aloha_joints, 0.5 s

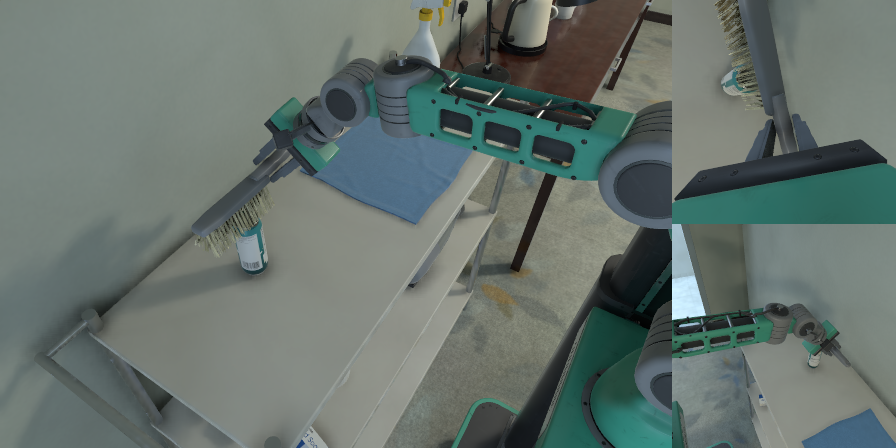R joints 93 1 43 58 -5 37 89, 47 -678 193, 3 -65 -76, 3 -76 65, 30. Torso joints 560. Camera 556 -195 767, -57 -39 -72, -55 84 -1
[1.623, 0.026, 0.757, 1.015, -0.080, 0.640, 1.547, 0.28, 0.560]

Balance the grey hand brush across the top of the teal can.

[1.627, 0.021, 0.765, 1.026, -0.088, 0.625, 1.551, 0.00, 0.560]
